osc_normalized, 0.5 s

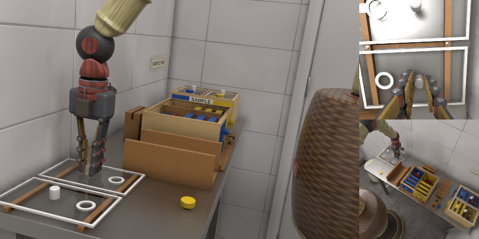R 681 73 32, 0 0 -100, 99 -11 0, 19. Base. Camera 384 802 349, 13 -96 -24, -98 -15 11

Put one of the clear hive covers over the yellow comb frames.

[0.004, -0.002, 0.261, 0.000, 0.000, 0.000, 0.83, 0.000, 0.000, 0.000]
